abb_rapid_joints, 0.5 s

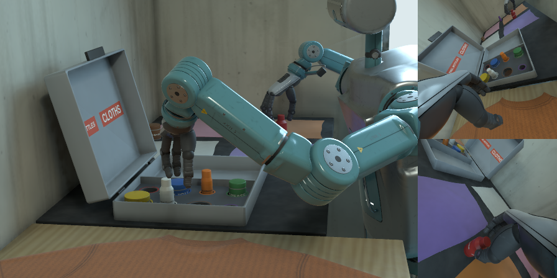R joints 131 134 -87 134 99 -78 -11, 308 -470 75, 0 0 -100, 98 21 0, 42, tips 15 19 125, 22 76 126, 4 76 126. L joints 93 45 -34 73 92 -104 -43, 604 316 153, 0 1 -100, -34 94 1, 60, tips 15 -9 124, 21 -83 126, 4 -84 126. Torso joints 128. Base. Camera 571 1521 540, -2 -97 -25, -100 3 -3
T_ROB_R: MoveAbsJ [130.8,133.8,-86.9,133.8,99.5,-78.5,-11.0], vmax, fine, tool0;
T_ROB_R: g_MoveTo 42.1;
T_ROB_R: Set_thumb [15.1,18.8,124.8];
T_ROB_R: Set_index [21.6,75.8,125.8];
T_ROB_R: Set_middle [4.2,75.9,125.5];
T_ROB_L: MoveAbsJ [93.4,44.7,-33.8,72.6,92.0,-104.4,-43.4], vmax, fine, tool0;
T_ROB_L: g_MoveTo 59.7;
T_ROB_L: Set_thumb [15.3,-9.1,124.4];
T_ROB_L: Set_index [20.7,-83.5,125.9];
T_ROB_L: Set_middle [4.1,-84.1,125.6];
Set_torso [127.8];
Set_base [0.0,0.0,0.0];

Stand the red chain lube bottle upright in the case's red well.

T_ROB_R: g_MoveTo 22.1;
T_ROB_R: Set_thumb [15.3,29.1,124.8];
T_ROB_R: Set_index [21.5,63.4,125.8];
T_ROB_R: Set_middle [4.2,66.3,125.5];
T_ROB_L: g_MoveTo 59.9;
T_ROB_L: Set_thumb [15.1,-9.0,124.4];
T_ROB_L: Set_index [20.6,-83.7,125.9];
T_ROB_L: Set_middle [4.1,-83.9,125.7];
Set_base [-0.1,0.0,0.0];
